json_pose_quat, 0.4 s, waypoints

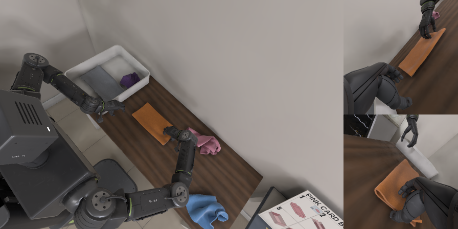R 523 -124 814, 0 9 -100, -4 100 9, 41, tips 12 13 104, 18 66 105, 3 66 105, -11 66 102, -23 67 92. L 387 168 886, 12 -3 -99, -96 25 -12, 45, tips 12 -10 104, 18 -68 105, 3 -68 105, -11 -69 102, -24 -70 92. Base. Camera 188 -304 1828, 40 24 -89, 70 -70 13
{"right": {"position": [0.523, -0.124, 0.814], "rotation": [0.001, 0.020, -0.999, -0.043], "gripper": 0.041, "thumb": [0.012, 0.013, 0.104], "index": [0.018, 0.066, 0.105], "middle": [0.003, 0.066, 0.105], "ring": [-0.011, 0.066, 0.102], "little": [-0.023, 0.067, 0.092]}, "left": {"position": [0.387, 0.168, 0.886], "rotation": [0.039, -0.611, 0.789, -0.046], "gripper": 0.045, "thumb": [0.012, -0.010, 0.104], "index": [0.018, -0.068, 0.105], "middle": [0.003, -0.068, 0.105], "ring": [-0.011, -0.069, 0.102], "little": [-0.024, -0.070, 0.092]}, "base": [0.000, 0.000, 0.000]}

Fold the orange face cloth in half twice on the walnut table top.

{"right": {"position": [0.523, -0.117, 0.813], "rotation": [0.002, 0.017, -0.999, -0.040], "gripper": 0.015, "thumb": [0.014, 0.031, 0.102], "index": [0.017, 0.056, 0.104], "middle": [0.003, 0.060, 0.104], "ring": [-0.011, 0.058, 0.102], "little": [-0.023, 0.060, 0.092]}, "left": {"thumb": [0.013, -0.011, 0.104], "index": [0.018, -0.067, 0.105], "ring": [-0.011, -0.068, 0.102], "little": [-0.023, -0.070, 0.092]}, "base": [0.000, -0.001, 0.000]}
